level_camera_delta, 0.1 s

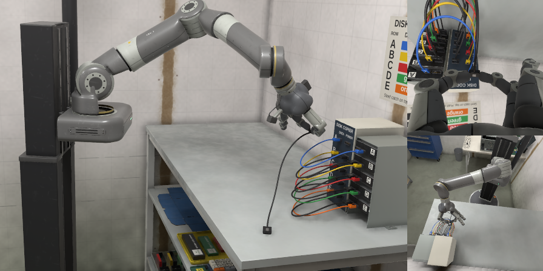R 344 367 1496, 55 76 35, -48 -7 88, 16, tips 0 -22 158, 30 108 170, 0 17 160, -30 99 175. Base. Camera 613, 1 26 97, 100 -5 0

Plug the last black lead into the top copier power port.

R533512483498514499485t500509496i500500500m500487493r500500500 B500500500
